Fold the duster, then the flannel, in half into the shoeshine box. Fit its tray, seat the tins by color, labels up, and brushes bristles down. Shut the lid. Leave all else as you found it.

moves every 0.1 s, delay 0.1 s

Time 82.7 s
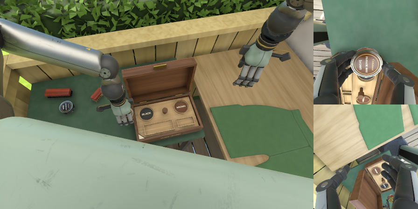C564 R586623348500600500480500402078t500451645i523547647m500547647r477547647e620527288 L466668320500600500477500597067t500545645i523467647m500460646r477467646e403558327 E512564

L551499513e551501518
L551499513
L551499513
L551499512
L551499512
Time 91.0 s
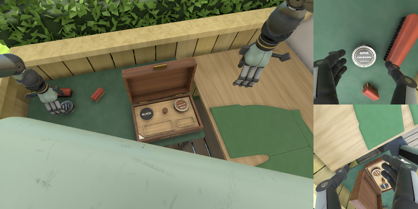C564 R586623347500600500480500402078t500451645i523547647m500547647r477547647e621527287 L372682341501600501477499597096t500558645i523444647m500444647r477444647e366556288 E512564

hold
hold
L501500499
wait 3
L501504498t500497500i500504500m500503500r500503500
L502509498499500500500t500495500i500505500m500505500r500505500
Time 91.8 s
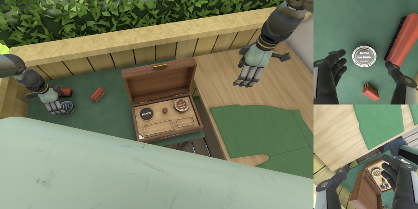C564 R586623347500600500480500402078t500451645i523547647m500547647r477547647e621527288 L372682341500600501477499597096t500558645i523444647m500444647r477444647e366556288 E512564

L502516497
L502519498t500495500m500502500r500502500
L501517498t500501500m500501500r500501500
L501511498t500499500i500501500e505504508
L500505498t500494500i500505500m500505500r500505500e504500508
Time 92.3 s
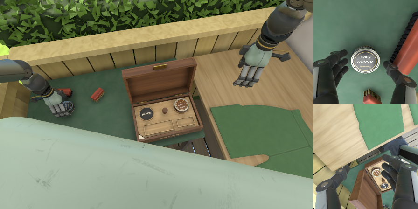C564 R586623347500600500480500402078t500451645i523547647m500547647r477547647e621527287 L373691340501600500477500597087t500553645i523448646m500448647r477449647e369560293 E512564

L501501499t500499500i500501500m500501500r500501500e502499504
Le500501500
Li500498500m500498500r500498500
hold
Lt500499500i500502500m500502500r500502500
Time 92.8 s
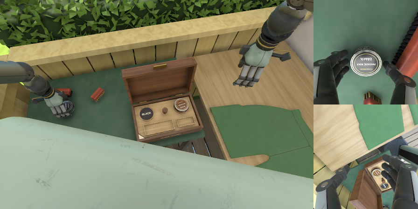C564 R586623347500600500480500402078t500451645i523547647m500547647r477547647e621527288 L373692340500600500477500597084t500552645i523450647m500450647r477450647e370560294 E512564

Lt500495500i500505500m500505500r500505500
Lt500494500
Li500505500m500505500r500505500
L500499499i500505500m500505500r500505500
Li500505500m500505500r500505500
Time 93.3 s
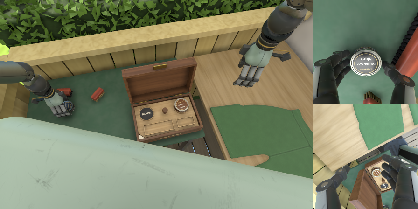C564 R586623347500600500480500402078t500451645i523547647m500547647r477547647e621527287 L373692340500600500477500597076t500548645i523454646m500454647r477454647e370560294 E512564

Lt500498500i500505500m500505500r500505500
Lt500497500i500505500m500505500r500505500
Lt500496500i500505500m500501500r500505500
Lt500501500i500505500r500505500
Li500505500r500505500
